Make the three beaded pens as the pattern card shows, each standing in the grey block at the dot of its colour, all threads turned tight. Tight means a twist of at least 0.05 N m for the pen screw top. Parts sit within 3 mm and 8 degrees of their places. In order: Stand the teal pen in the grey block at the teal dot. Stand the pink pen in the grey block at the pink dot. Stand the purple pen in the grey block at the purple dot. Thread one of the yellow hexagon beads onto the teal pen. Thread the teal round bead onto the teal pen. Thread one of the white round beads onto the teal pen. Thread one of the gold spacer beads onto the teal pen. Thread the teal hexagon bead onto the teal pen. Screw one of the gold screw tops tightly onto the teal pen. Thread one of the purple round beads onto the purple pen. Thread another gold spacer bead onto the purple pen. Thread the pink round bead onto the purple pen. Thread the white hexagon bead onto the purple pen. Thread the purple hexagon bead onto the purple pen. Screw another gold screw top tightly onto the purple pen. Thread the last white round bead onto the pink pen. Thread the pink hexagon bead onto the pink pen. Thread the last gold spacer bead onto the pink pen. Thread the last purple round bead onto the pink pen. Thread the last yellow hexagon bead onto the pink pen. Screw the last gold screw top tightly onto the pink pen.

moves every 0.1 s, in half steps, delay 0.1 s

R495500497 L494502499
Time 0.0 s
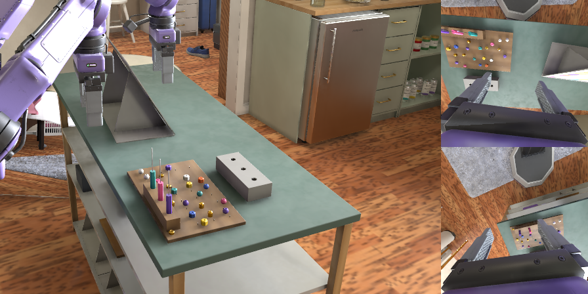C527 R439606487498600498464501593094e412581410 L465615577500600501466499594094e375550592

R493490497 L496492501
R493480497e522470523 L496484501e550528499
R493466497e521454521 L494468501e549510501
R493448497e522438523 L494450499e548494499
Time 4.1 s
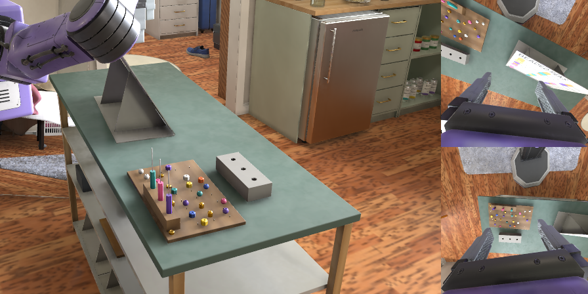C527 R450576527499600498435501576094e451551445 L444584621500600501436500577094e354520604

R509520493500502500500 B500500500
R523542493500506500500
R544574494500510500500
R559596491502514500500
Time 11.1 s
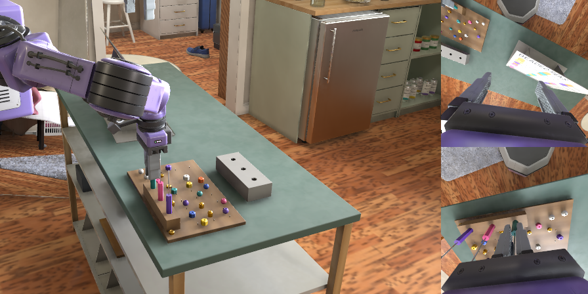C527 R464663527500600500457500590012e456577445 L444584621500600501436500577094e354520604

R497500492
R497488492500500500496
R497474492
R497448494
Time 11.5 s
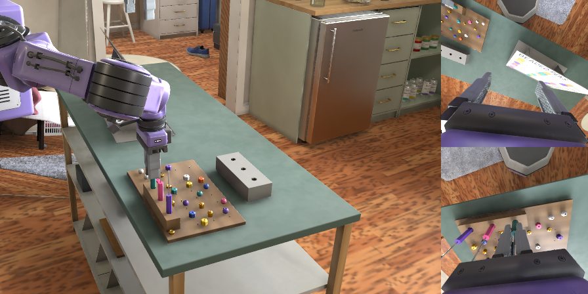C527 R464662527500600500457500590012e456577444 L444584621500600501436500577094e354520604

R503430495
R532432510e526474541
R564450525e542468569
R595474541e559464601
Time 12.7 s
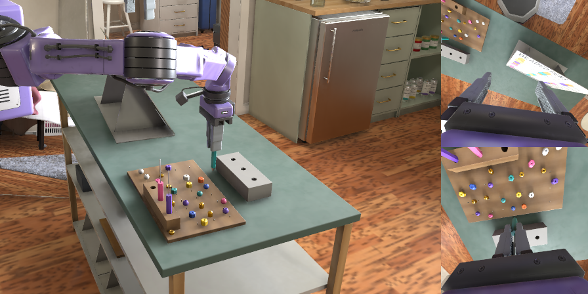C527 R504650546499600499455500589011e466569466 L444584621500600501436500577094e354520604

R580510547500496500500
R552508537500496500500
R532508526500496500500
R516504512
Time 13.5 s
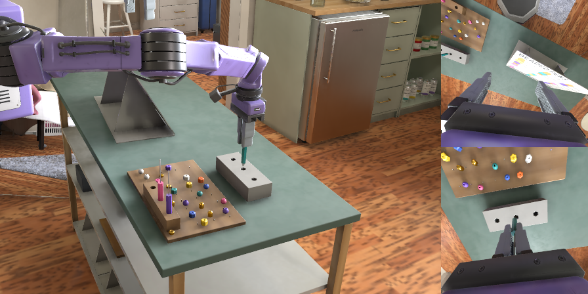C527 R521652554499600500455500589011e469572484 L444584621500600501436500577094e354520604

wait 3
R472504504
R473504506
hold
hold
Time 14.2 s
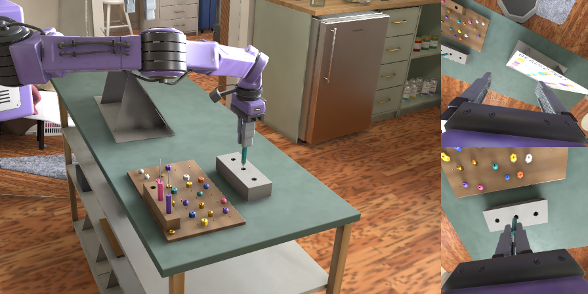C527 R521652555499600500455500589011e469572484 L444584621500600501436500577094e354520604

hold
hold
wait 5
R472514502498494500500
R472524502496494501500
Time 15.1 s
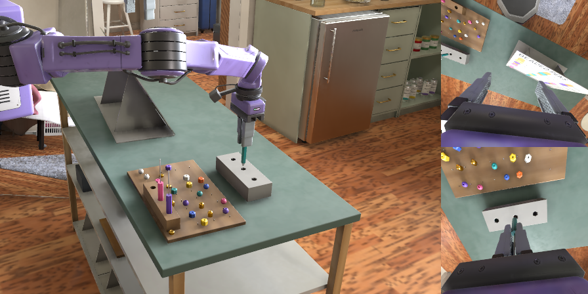C527 R521652555499600500455500589011e469572484 L444584621500600501436500577094e354520604

R472532502
R474534504
R474534502498494500500
R474534502
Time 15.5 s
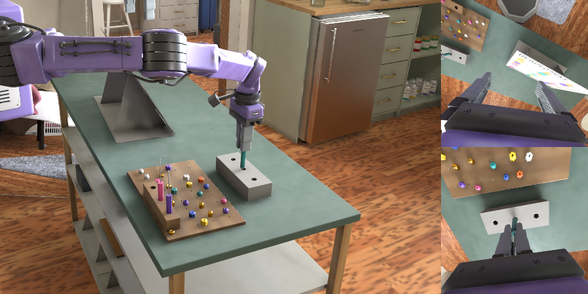C527 R521656555500600499455501589011e469573486 L444584621500600501436500577094e354520604

R474534500
R472534500
R474534500
R472530502
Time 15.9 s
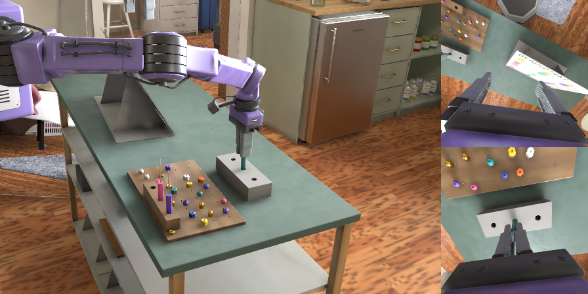C527 R521660555501600499455501589012e469574487 L444584621500600501436500577094e354520604

R472522500
R472514500
hold
hold
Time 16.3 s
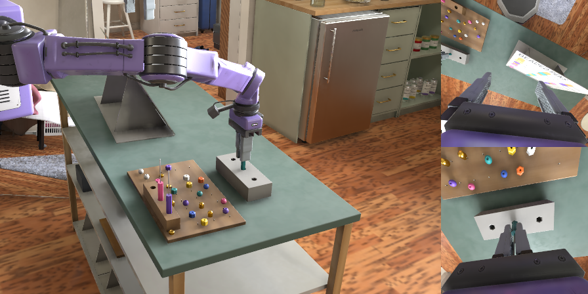C527 R521663555501600499455501589012e469575488 L444584621500600501436500577094e354520604

hold
R472506500498494502523
hold
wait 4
R472506502
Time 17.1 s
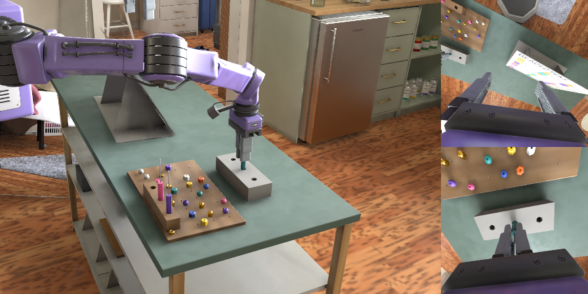C527 R521663555501600499455501589033e469576487 L444584621500600501436500577094e354520604

hold
R472498504
R472488504
R465476495e499514536
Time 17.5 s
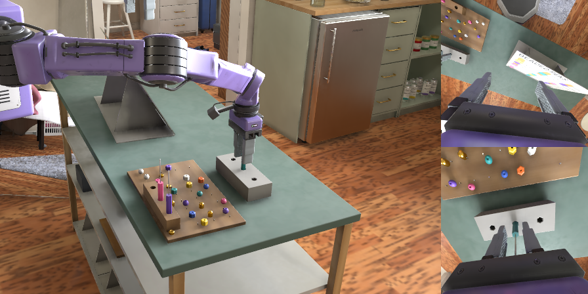C527 R521663555501600499455501589035e469576488 L444584621500600501436500577094e354520604

R453466483498496502500e497504510
R436468463500498500500
R417478441500500500500
R401492427
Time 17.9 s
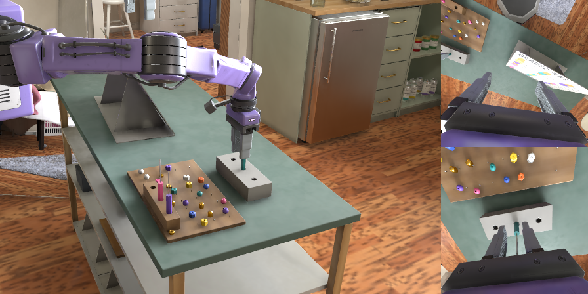C527 R518658553501600499455501589035e469573482 L444584621500600500436500577094e354520604

R395502416498500502500
R398508410e487508439
R403510405498502502500e483514436
R405512403e479518436
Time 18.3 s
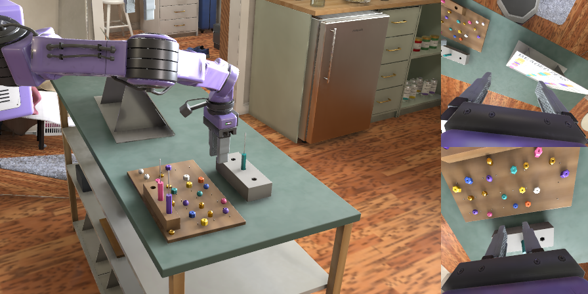C527 R503657542501600500455501589035e466571465 L444584621500600500436499577094e354520604

R403512403500502502500e472518433
R405512404e469520438
R411510412498502502500
R424508424
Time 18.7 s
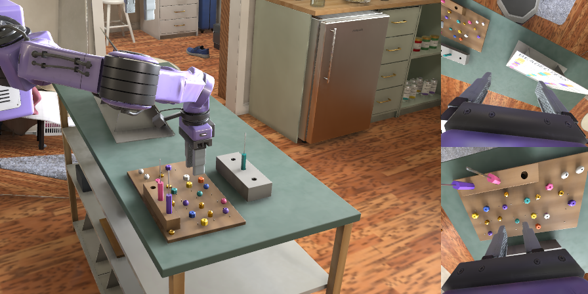C527 R488659528501600501456500590035e458575447 L444584621500600500436499577094e354520604

R443506442498502502500
R462506459
R476506475
R488504486
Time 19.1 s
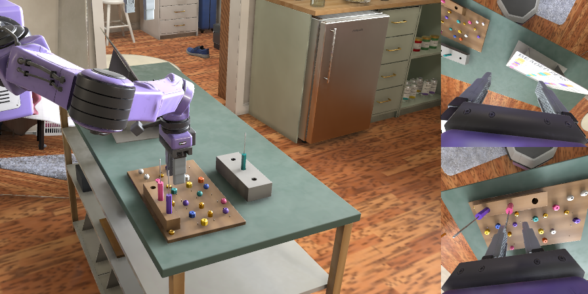C527 R478659519501600501457500590035e450580437 L444584621500600500436500577094e354520604

hold
hold
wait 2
R497502490
hold
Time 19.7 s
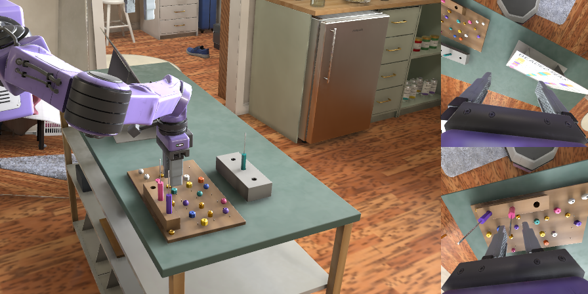C527 R477660518500600500457500590035e449580436 L444584621500600501436500577094e354520604

R497502490
hold
hold
R488504490
R480508485
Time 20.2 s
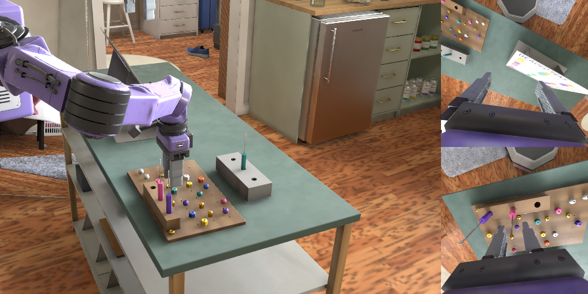C527 R477660517500600500457500590035e449580435 L444584621500600501436500577094e354520604

R467514479
R458518474
R460516475
R469512480
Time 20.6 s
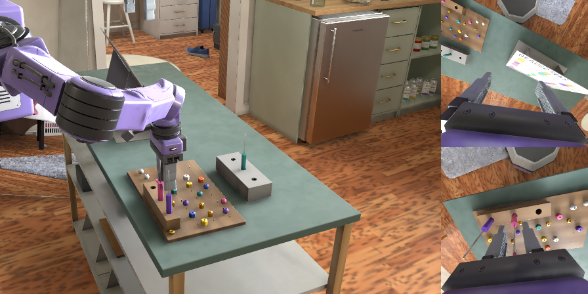C527 R473662515500600500457500590035e446582433 L444584621500600501436500577094e354520604

R482508486
hold
hold
hold
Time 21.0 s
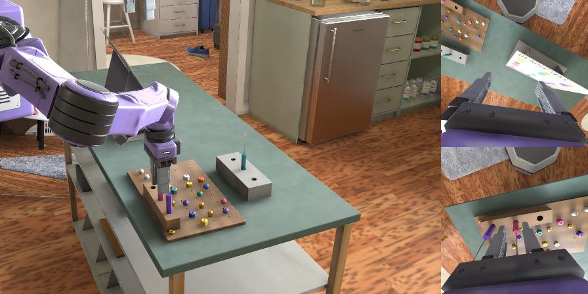C527 R470663514500600500457500590035e444583431 L444584621500600501436500577094e354520604

hold
R495502495500500500474
hold
hold
hold
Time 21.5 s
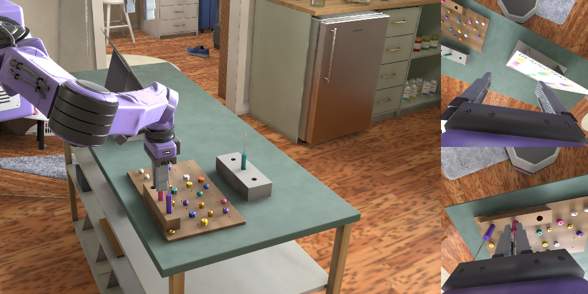C527 R470663514500600500457500590012e444583431 L444584621500600501436500577094e354520604

R495494493
R495482493500500502496
R497460492
R497436494
R515428504498498500500
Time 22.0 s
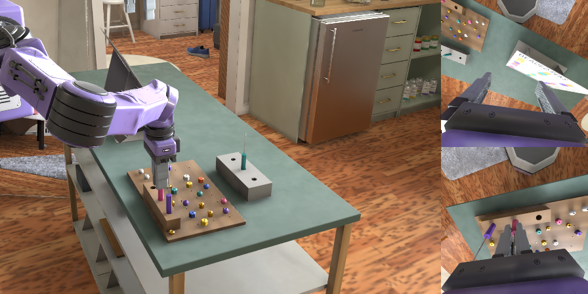C527 R470660514500600500457500590012e443583430 L444584621500600501436500577094e354520604

R547440519
R582464537
R606484549
R617496554500498500500
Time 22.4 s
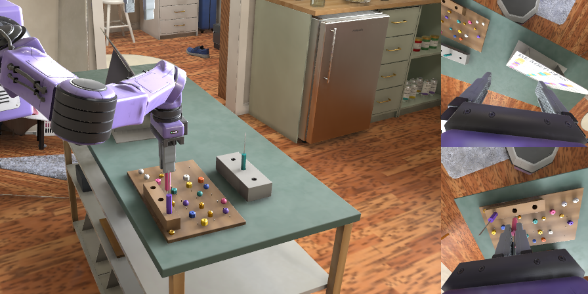C527 R476650516500600500457500590012e446581433 L444584620500600501436500577094e354520604

R619500556e592448632
R619502556
R617502556502498498500
R617504556
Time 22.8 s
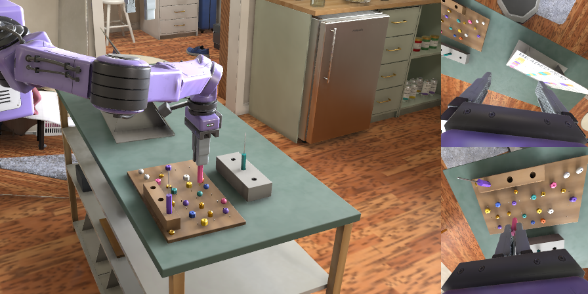C527 R496650525499600499456501590011e458574446 L444584621500600501436500577094e354520604

R619504556502498498500
R613506553e552508662
R596508551502496498500
R569510545
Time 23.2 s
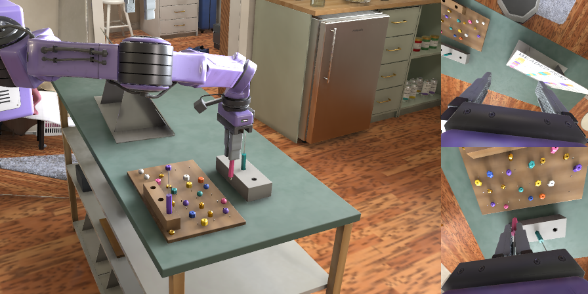C527 R515650535499600499455500589011e465570463 L444584621500600501436500577094e354520604

R543510534500496500500
R523506521
hold
R494502501500496500500
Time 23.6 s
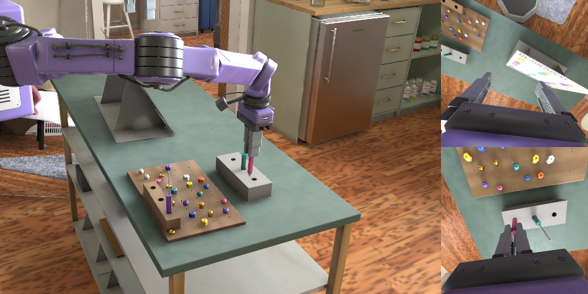C527 R527652542499600500454500589011e468572476 L444584621500600501436500577094e354520604

hold
hold
hold
hold
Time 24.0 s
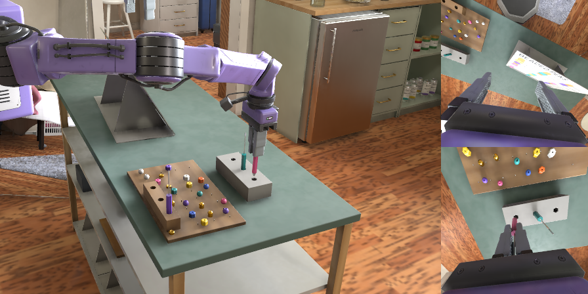C527 R528651541499600500455499589011e468572476 L444584621500600501436500577094e354520604

hold
R477504505
R475504508
hold
hold
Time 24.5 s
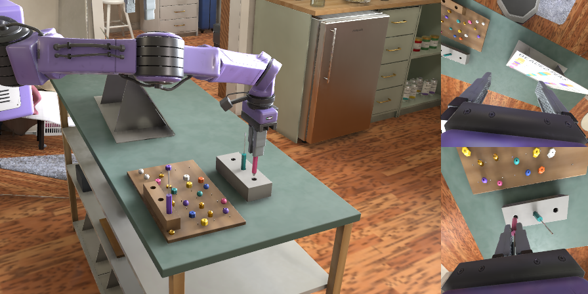C527 R528652542499600500455500589011e469572477 L444584621500600501436500577094e354520604

hold
hold
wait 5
R478514501496494501500
R478524501496494499500
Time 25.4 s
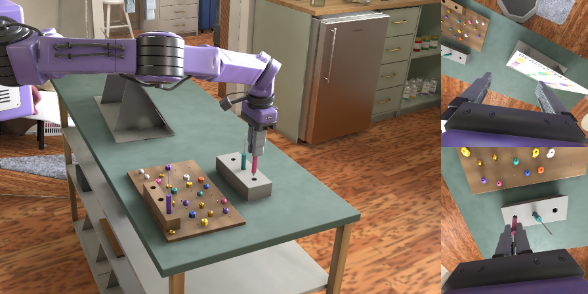C527 R528652542499600500455500589011e469572477 L444584621500600501436500577094e354520604

R476532501
R478532503
R478532503
R480532501
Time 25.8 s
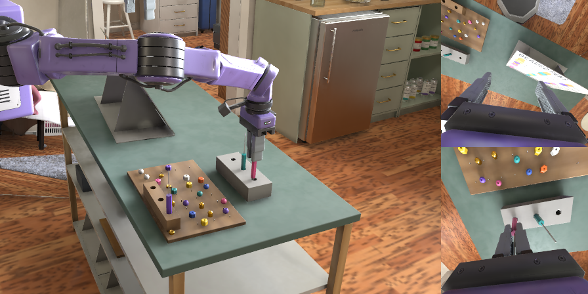C527 R528656542501600499454501589011e469573478 L444584621500600501436500577094e354520604

R478534501
R474534502
R474532502
R476528501
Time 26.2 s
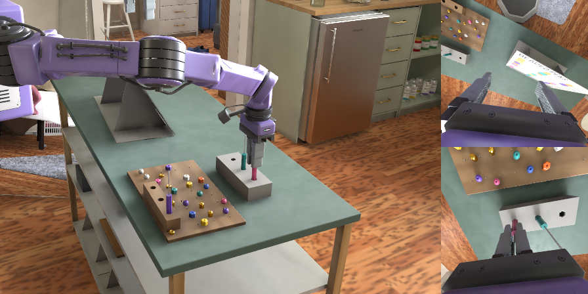C527 R528660542501600499454501589012e469574479 L444584621500600501436500577094e354520604

hold
hold
hold
hold
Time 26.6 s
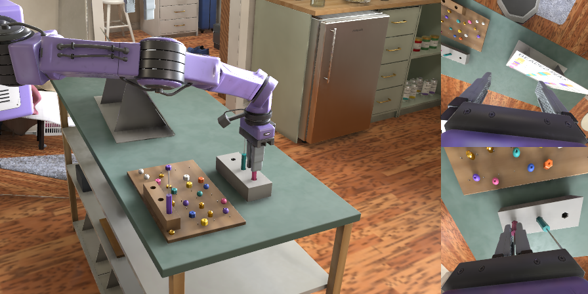C527 R528663542501600499455501589012e469576480 L444584621500600501436500577094e354520604

hold
hold
R474506502498494502523
hold
hold
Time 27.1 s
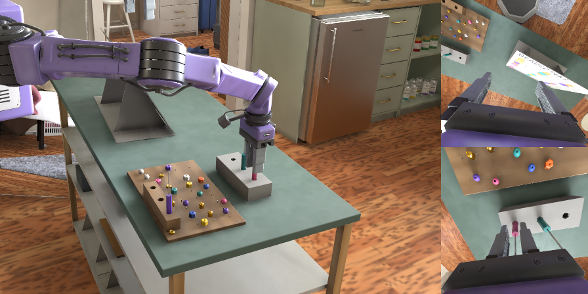C527 R528663542501600499455501589035e469576480 L444584621500600501436500577094e354520604

hold
R474496504
R476486503
R469474494498496502500e503514538
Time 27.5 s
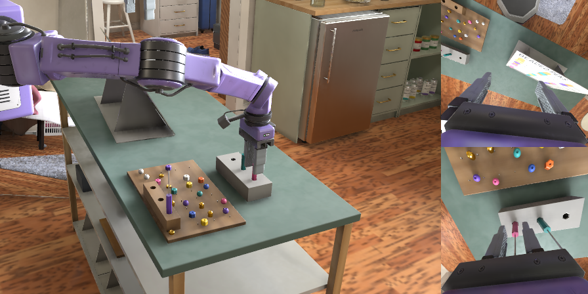C527 R528662542501600499454501589035e469575480 L444584621500600501436500577094e354520604

R457466482498498500500
R438468460498500500500
R417478441500500500500
R401492427
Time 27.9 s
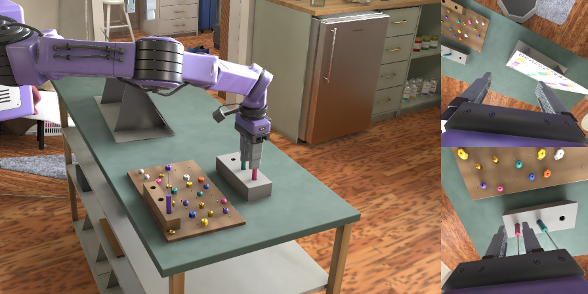C527 R523658539501600499455502589035e468574474 L444584621500600500436500577094e354520604

R395502416500500502500e482508434
R398508410
R401510403
R403510403498502502500
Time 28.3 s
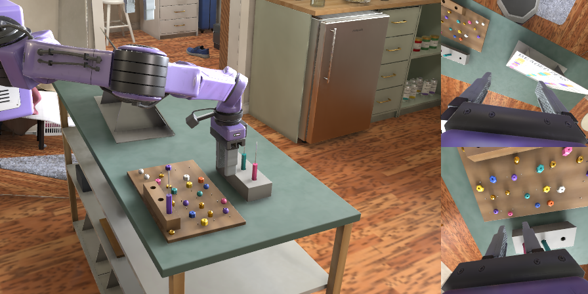C527 R508657527502600500455501589035e463573456 L444584621500600500436499577094e354520604

R401512401
R403510405501502504500
R408510410501502504500
R422510424
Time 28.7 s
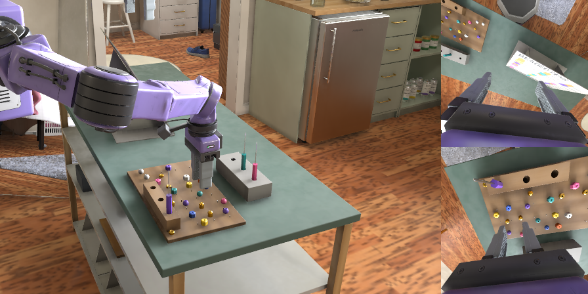C527 R493659513501600500456500590035e452578438 L444584621500600500436499577094e354520604

R441508442498502502500
R460506461
R477504477
hold
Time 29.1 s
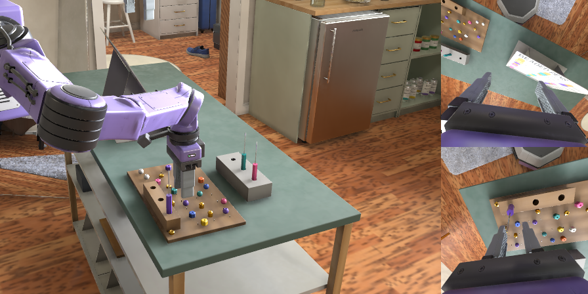C527 R484660505501600500457500590035e441584428 L444584620500600501436499577094e354520604

hold
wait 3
R495502493
R495502491
hold
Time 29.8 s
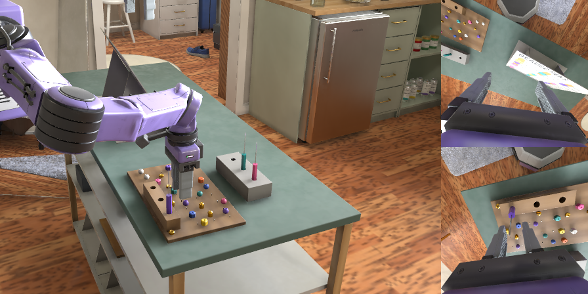C527 R484660504500600500457501590035e439584428 L444584621500600501436500577094e354520604

hold
hold
hold
R487504492
R478508487
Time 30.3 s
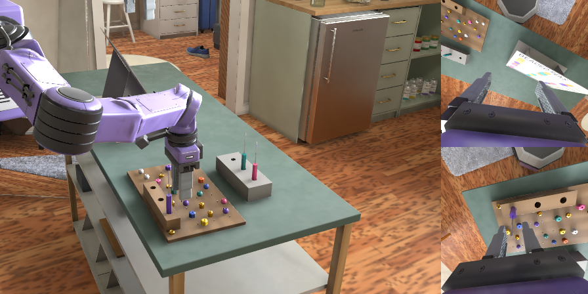C527 R484660503500600500457501590035e439585427 L444584621500600501436500577094e354520604

R465514481
R458518478
R460516477
R469512482
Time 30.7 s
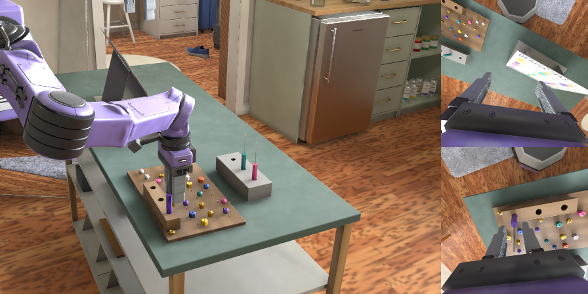C527 R479662501500600500457501590035e436586425 L444584621500600501436500577094e354520604

R480508489
R487506492
hold
hold
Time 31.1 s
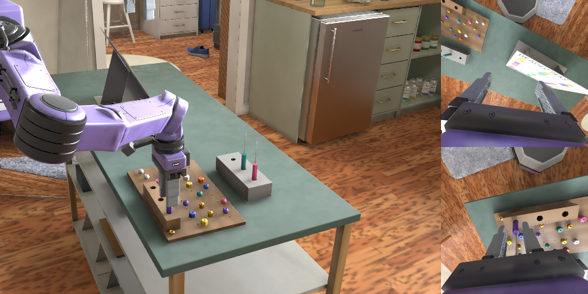C527 R476663500500600500457501590035e433587424 L444584621500600501436500577094e354520604

hold
R495502497500500502474
hold
hold
hold
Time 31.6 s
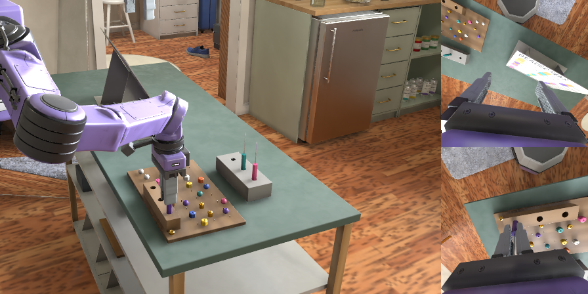C527 R476663500500600500457500590012e433587424 L444584621500600501436500577094e354520604

R495500495
R495488495502500500496
R495472495
R495444497
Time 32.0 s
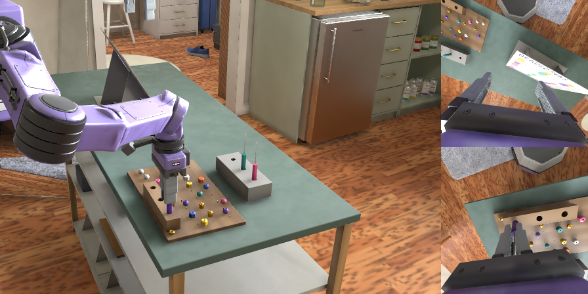C527 R476661500500600500457500590012e432587423 L444584621500600501436500577094e354520604

R499426504
R513432536
R529452575498498500500
R542476607
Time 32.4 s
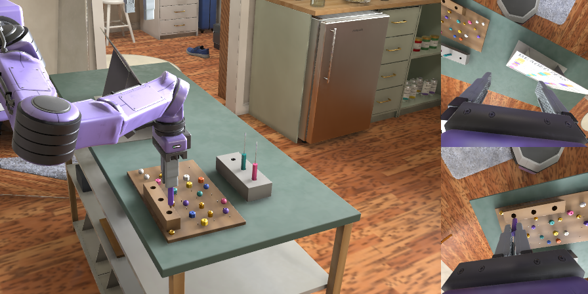C527 R478651503500600500457500590011e432587423 L444584620500600501436499577094e354520604

R550492622500496500500
R551500628
R551502630e621438670
R551502630e605452679
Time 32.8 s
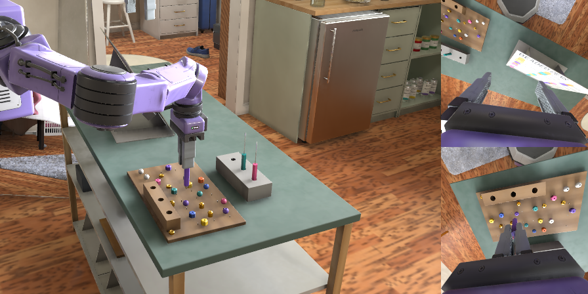C527 R486650522499600499456501590011e451578438 L444584621500600501436500577094e354520604

R549504632
R549504632502498500500
R553506632
R559504627e539506690
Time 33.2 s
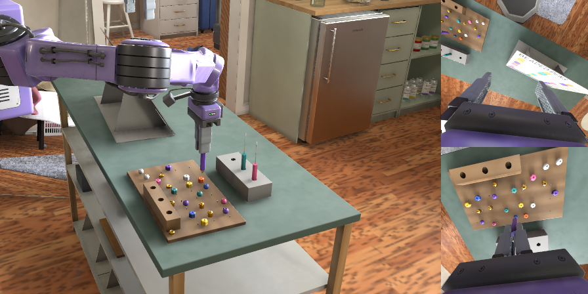C527 R495650543499600499455501590011e464571459 L444584621500600501436500577094e354519604

R562504620502498498500e525522688
R559506603502496500500
R554510583502494500500
R542510557502494500500
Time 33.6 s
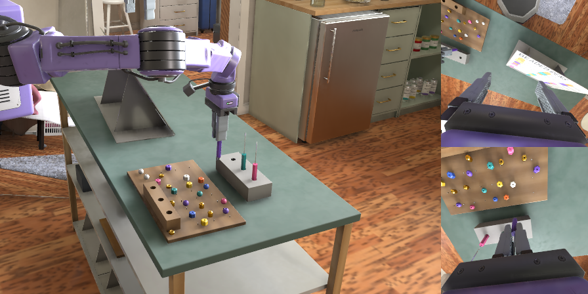C527 R505651562499600499454501589011e469570482 L444584621500600501436500577094e354520604

R529508534
R512506514500496498500
hold
hold
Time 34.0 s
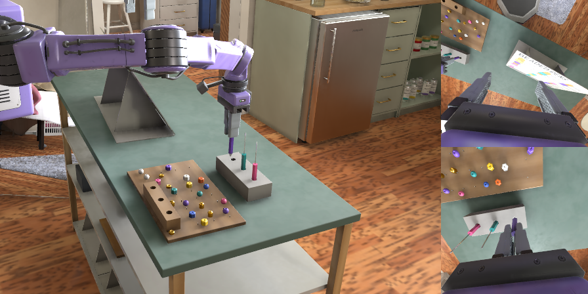C527 R513652568499600499454500589011e469572492 L444584621500600501436500577094e354520604

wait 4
R470504502
R470504504
hold
hold
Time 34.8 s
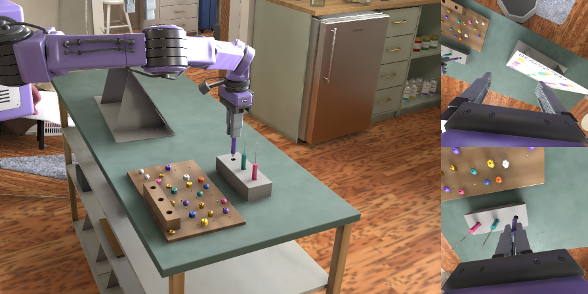C527 R514652568500600499455500589011e469572493 L444584621500600501436500577094e354520604

hold
hold
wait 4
R468516501
R468524501496492503500
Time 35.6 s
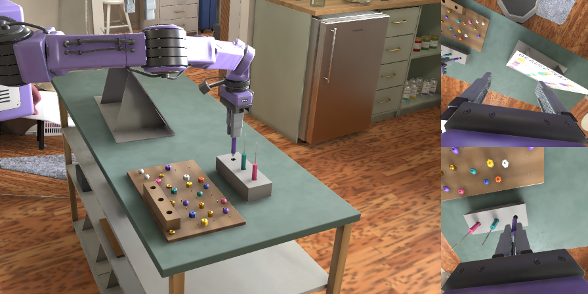C527 R514652568500600499455500589011e469572493 L444584621500600501436500577094e354520604

R466534501
R468536501
R468536501
R470534502
